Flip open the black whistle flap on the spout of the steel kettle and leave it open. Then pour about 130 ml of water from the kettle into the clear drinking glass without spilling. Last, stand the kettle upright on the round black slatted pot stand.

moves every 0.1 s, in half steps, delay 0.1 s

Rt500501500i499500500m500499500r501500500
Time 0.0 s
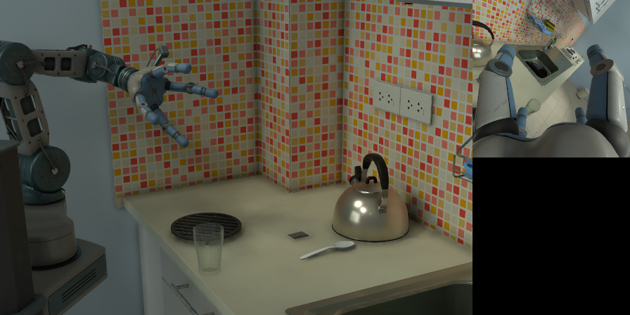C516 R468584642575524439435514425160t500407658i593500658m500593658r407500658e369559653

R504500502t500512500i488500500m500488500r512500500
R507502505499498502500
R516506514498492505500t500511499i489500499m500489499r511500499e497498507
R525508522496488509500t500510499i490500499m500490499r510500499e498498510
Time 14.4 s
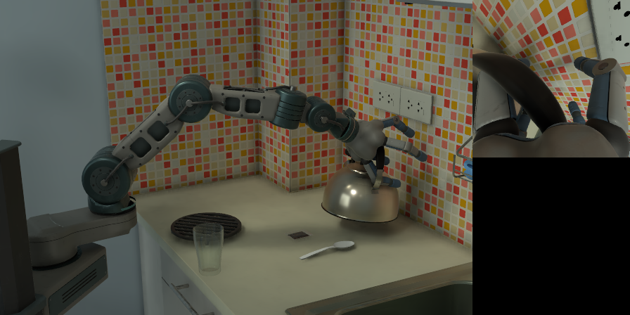C516 R596624665581551529548470418112t500436658i568500658m500567658r438500658e472580642

R493486497t500477493
R494490499
hold
hold
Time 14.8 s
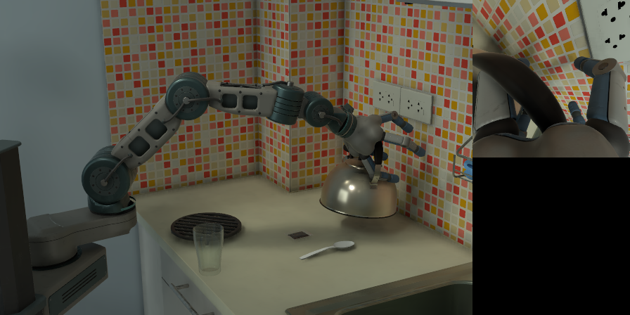C516 R595622665581550529548469418113t500435658i568500658m500567658r438500658e471579642

hold
hold
R493494495r464500488
R492494488
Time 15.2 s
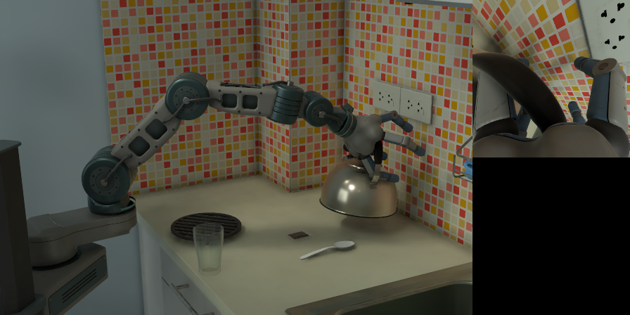C516 R595622665581550529548469418113t500435658i568500658m500567658r438500658e471579642

R488494477t500478492r463500487
R486494468r464500487
R482492457
R478490446
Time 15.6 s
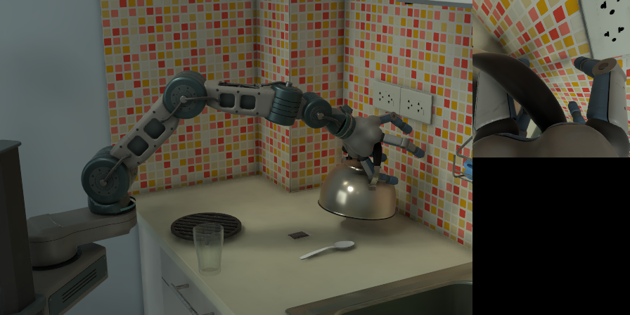C516 R594622661581550529548469418112t500436658i568500658m500567658r437500659e470577641

R474492436501502507500
R470492428499502506500t500475493
R468492423r465500487
R467490416t500475493e484492462
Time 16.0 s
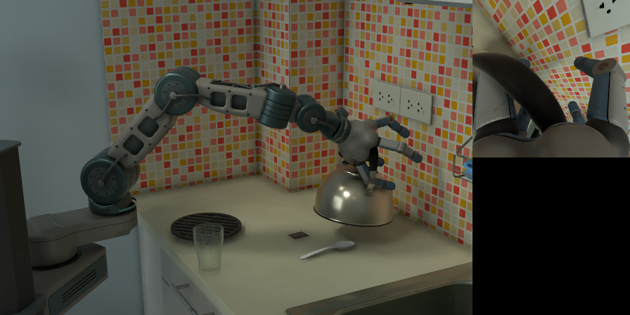C516 R589621648582550527547469417111t500436658i568500658m500567658r437500659e466574635

R467492411502502505500
R465492415
R464492417501502507500
R461492415
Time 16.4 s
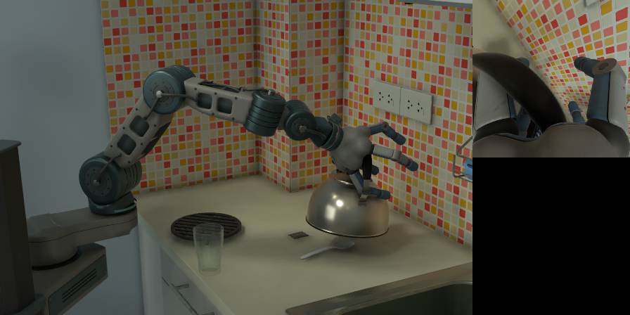C516 R583620630582550527546468417113t500434658i568500658m500567658r438500658e462572627

R457492420499502506500
R453492423
R450492425
R447492427501502507500
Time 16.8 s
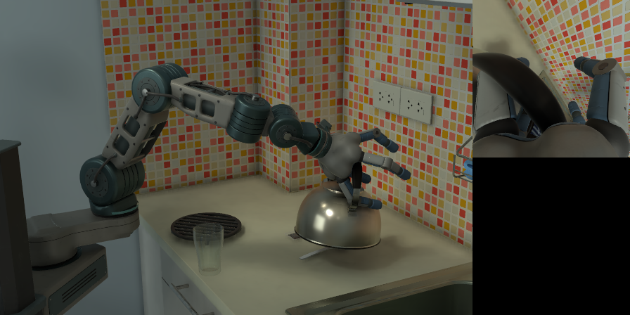C516 R575619613583550525545467417113t500434658i568500658m500567658r438500658e458570620

R444490429
R439492436
R433494438
R432494442499502506500t500478493
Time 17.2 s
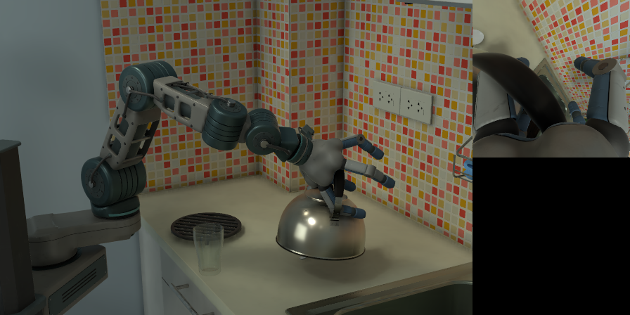C516 R563619598583551523544467416113t500434658i568500658m500567658r438500658e452567614

R429492447
R428492451
R425494452t500478492r464500487
R423494455501502507500
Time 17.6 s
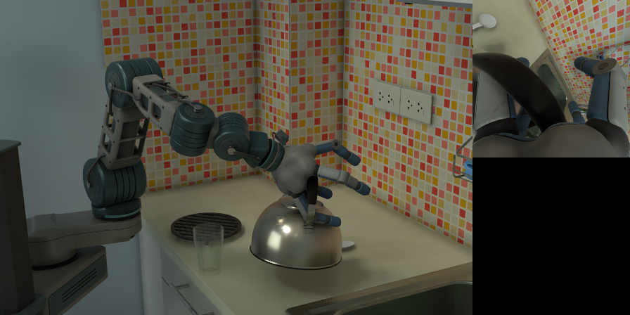C516 R549618586583551522543466416113t500434658i568500658m500567658r438500658e445565611

R421494461
R419494465
R420494463502500505500t500476493
R421494461
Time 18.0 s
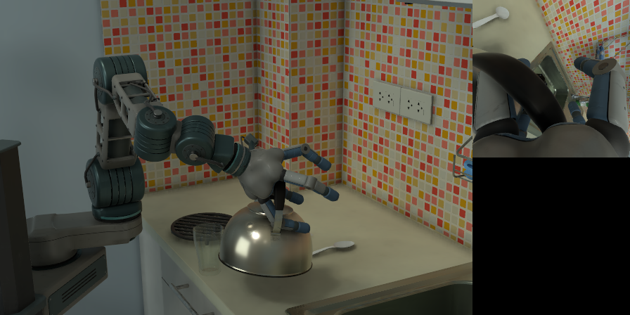C516 R532617577584551520542465416111t500436658i568500658m500567658r438500658e439563609

R424494464501500507500t500475493
R428496466
R435496474501502507500
R444496482499500506500
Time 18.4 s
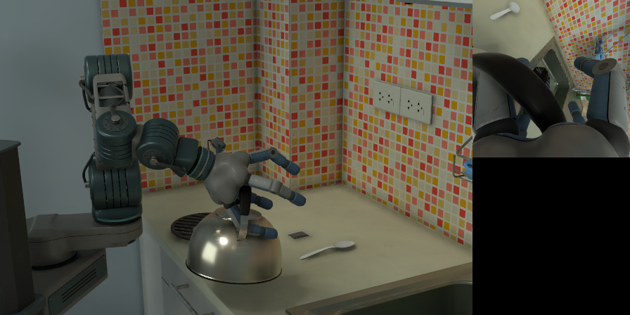C516 R518616570584551519541464416113t500435658i568500658m500567658r438500658e433562606

R455496493498500505500
R464496502495500507500
R476494516493500506500
R482496525491500505500
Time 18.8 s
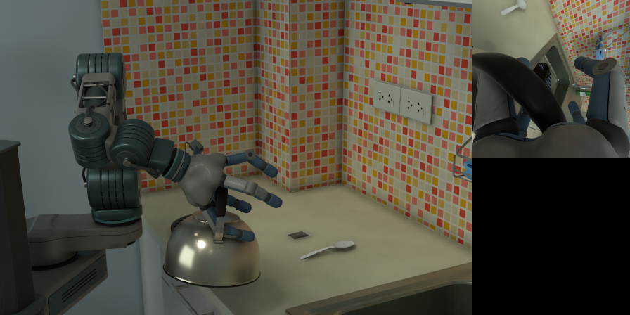C516 R508616566584551517540462417113t500434658i568500658m500567658r438500658e430561608

R488496532489500504500
R492494534489500506500
R495494531490500507500
R495494526491500505500r463500487
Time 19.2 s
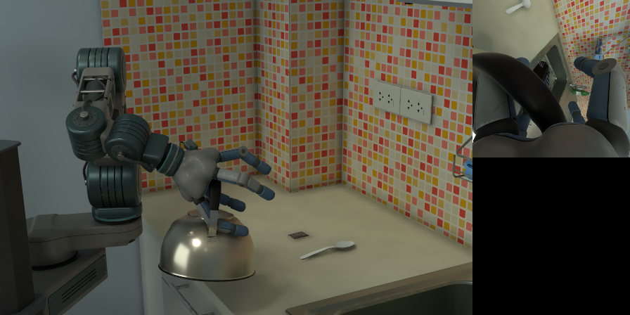C516 R505616572585551513539454420113t500434658i568500658m500567658r438500658e429559617

R496492524491498505500
R495490522491498505500t500478492
R496488518491500505500r464500487
R495488515491500505500
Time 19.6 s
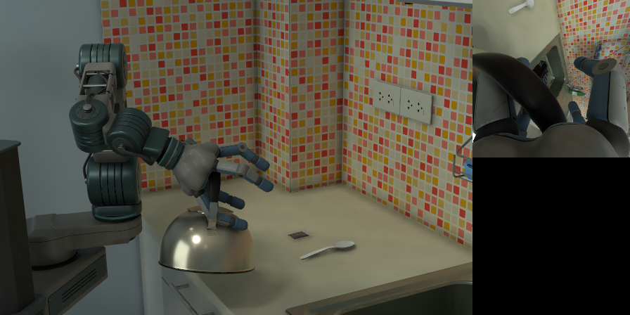C516 R504615577585552508539447425113t500435658i568500658m500567658r437500659e428558625

R495488517489500506500t500476493
R495490517489500506500
R496490518491500505500t500475493
R497492516491500505500
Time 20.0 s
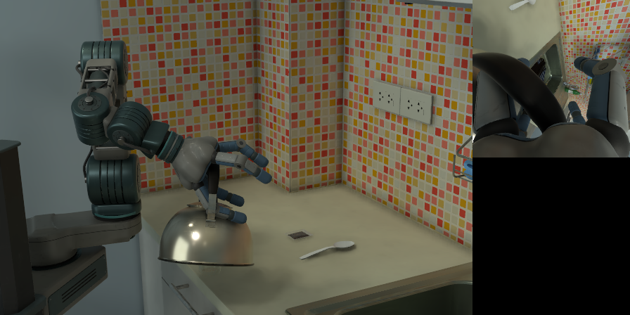C516 R504613581586552503539440430113t500435658i568500658m500567658r437500659e428558633

R496492514491500505500r465500487
R495492515491500505500
R495492511
R497492507498498505500
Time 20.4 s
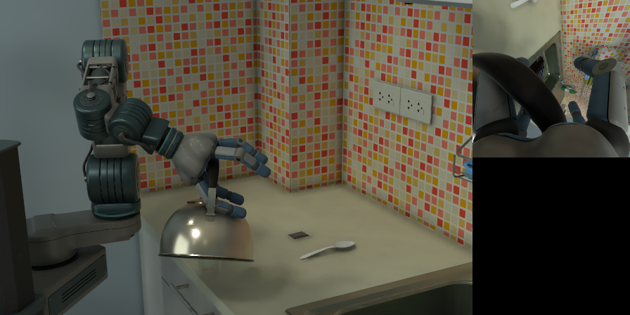C516 R504612583586551500538435434114t500434658i568500658m500567658r437500659e427558639

R497494503
hold
R497498501499500506500
hold
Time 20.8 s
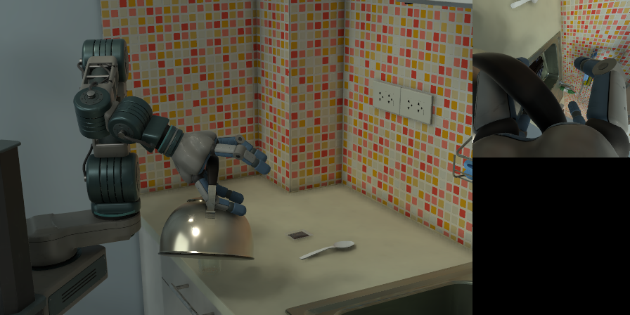C516 R504612585586551499538434436114t500434658i568500658m500567658r438500658e427558640

R497496501t500478493
hold
hold
hold
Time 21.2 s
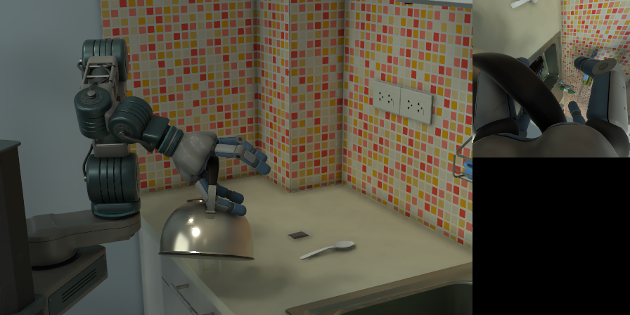C516 R504612585586551499538434436114t500434658i568500658m500567658r438500658e427558640

R497496501
R497496503498500505500
hold
R497494503498500505500
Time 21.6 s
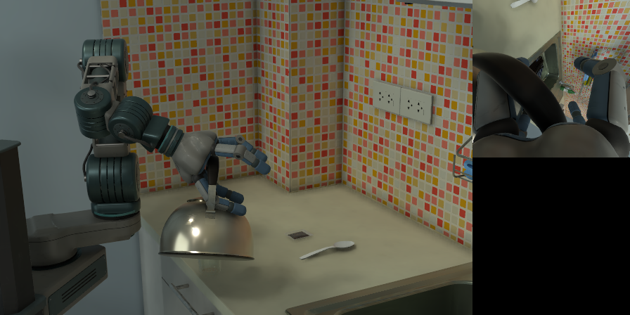C516 R504612585586551499538434436114t500434658i568500658m500567658r438500658e427558641

R497494503498500505500t500479493
R498494504498500505500
R498496504498500505500
R498496504498500505500
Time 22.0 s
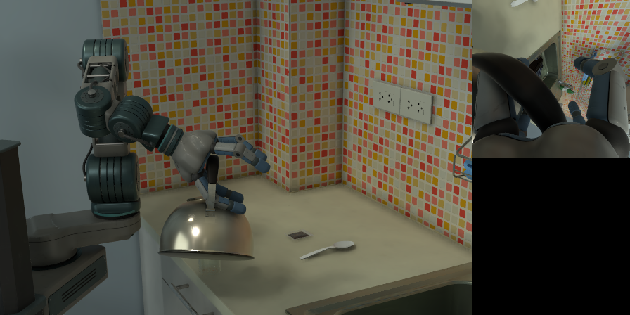C516 R504611585586551497538432437113t500435658i568500658m500567658r438500658e427558642

R497496503498500505500t500478493
R497494503496500505500
R497494503
R498494505498500505500
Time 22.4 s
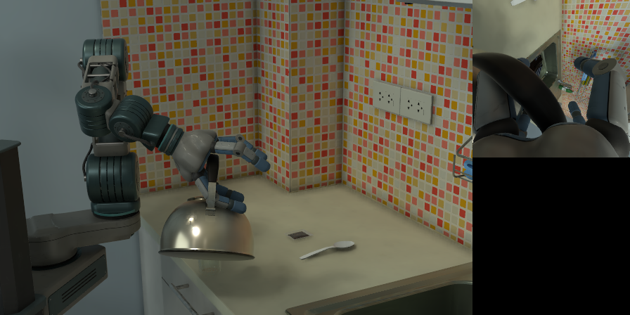C516 R504611586586550496538430439113t500435658i568500658m500567658r438500658e426558644

R498496505497500507500
R498496505
R498496504498498505500
R497496503496498505500t500477493
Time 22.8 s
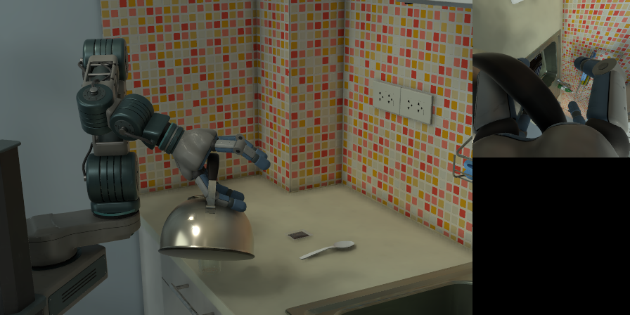C516 R504611587586550495538429440113t500435658i568500658m500567658r438500658e426558645

R497494503496500505500
hold
R498494504498500505500
R497496503495500507500
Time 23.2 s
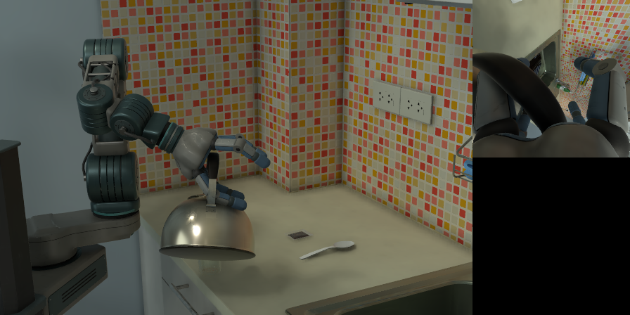C516 R504611587587550494538428442113t500435658i568500658m500567658r438500658e426558646

R496496505
R496496505498500505500
R498496504
R499496502498500505500
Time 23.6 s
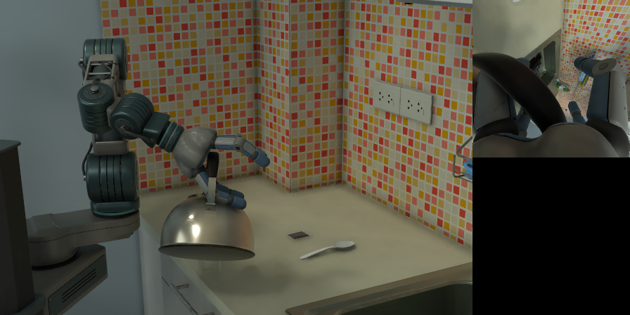C516 R504611588587550493538427443113t500435658i568500658m500567658r438500658e425558648

hold
hold
hold
hold
